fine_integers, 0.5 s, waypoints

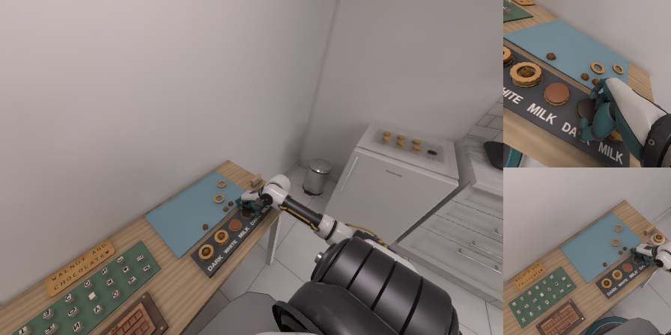R 409 -326 23, -6 24 -97, 96 26 0, 27, tips 16 18 107, 17 76 108, 7 45 65, -10 42 57, -22 42 52. Base. Camera 61 -60 661, 58 -49 -65, -64 -77 0
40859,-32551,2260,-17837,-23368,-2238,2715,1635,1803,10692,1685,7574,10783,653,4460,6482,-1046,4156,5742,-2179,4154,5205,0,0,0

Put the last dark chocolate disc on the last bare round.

40925,-32539,2046,-17847,-23367,-2214,2551,1735,1803,10692,1685,7474,10783,654,4469,6484,-975,4107,5795,-2129,4106,5221,-9,-13,-1
